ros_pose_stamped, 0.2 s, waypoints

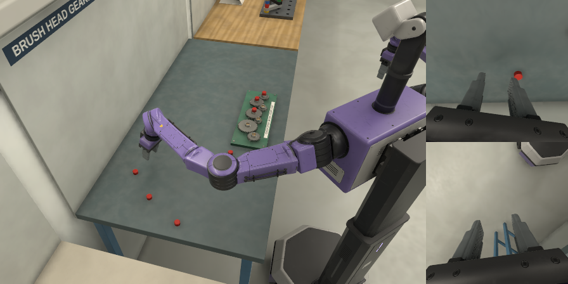R 362 -491 181, 0 0 -100, -9 100 0, 50. L 531 640 95, 25 13 -96, -47 88 0, 40. Base. Camera -386 858 1063, 62 -34 -71, -50 -87 -1
right_pose: {position: {x: 0.3622, y: -0.4907, z: 0.1810}, orientation: {x: -0.044, y: 0.999, z: 0.000, w: 0.002}}
right_gripper: {position: 0.0500}
left_pose: {position: {x: 0.5314, y: 0.6396, z: 0.0950}, orientation: {x: -0.241, y: 0.960, z: 0.034, w: 0.141}}
left_gripper: {position: 0.0405}
base: {forward: 0.0000, left: 0.0000, turn_left: 0.000}

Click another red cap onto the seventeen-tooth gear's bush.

right_pose: {position: {x: 0.3624, y: -0.4908, z: 0.1808}, orientation: {x: -0.044, y: 0.999, z: 0.000, w: 0.002}}
left_pose: {position: {x: 0.5419, y: 0.6955, z: 0.0808}, orientation: {x: -0.282, y: 0.948, z: 0.043, w: 0.142}}
